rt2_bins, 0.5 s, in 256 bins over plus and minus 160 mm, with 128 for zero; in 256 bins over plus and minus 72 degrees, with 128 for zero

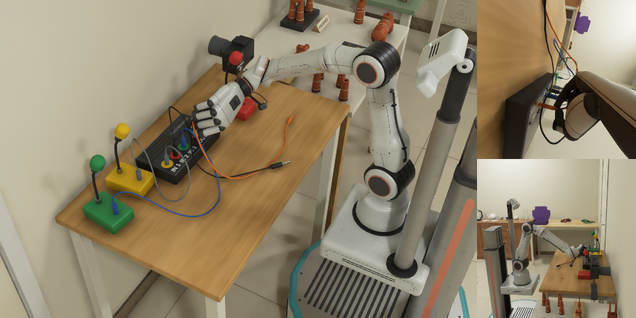R 671 126 85, 81 39 -43, -41 91 5, 0, tips 17 58 153, 27 76 156, 9 64 89, -15 61 80, -31 59 72. Base. Camera -146 1281 1266, 35 -64 -69, -88 -48 0

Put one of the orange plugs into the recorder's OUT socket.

0 130 127 141 128 128 128 255 128 128 128 128 128 128 128 128 128 128 128 128 128 128 128 128 128 128
